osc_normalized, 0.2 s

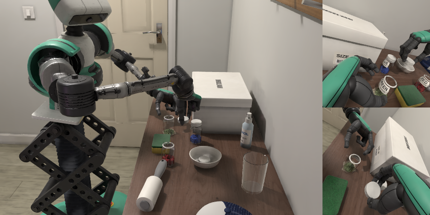R 484 -171 120, 0 1 -100, 27 96 1, 33, tips 15 23 124, 24 72 125, 6 69 125, -10 43 56, -22 41 51. L 415 -23 76, 9 -87 -48, -99 -5 -9, 57, tips 15 -11 125, 23 -82 126, 6 -83 125, -10 -41 63, -22 -39 58. Camera 487 -1212 639, -8 91 -41, 100 8 -1

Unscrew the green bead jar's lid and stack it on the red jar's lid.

[0.069, -0.098, 0.003, 0.002, 0.001, -0.185, 0.63, 0.000, 0.000, 0.000, 0.000, 0.000, 0.000, 0.000, 0.000, 0.000, 0.000, 0.000, 0.000, 0.000, 0.000, 0.000, 0.024, -0.007, 0.101, 0.110, -0.103, -0.181, -0.18, 0.000, 0.000, 0.000, 0.000, 0.000, 0.000, 0.000, 0.000, 0.000, 0.000, 0.000, 0.007, 0.004, -0.004, 0.008]
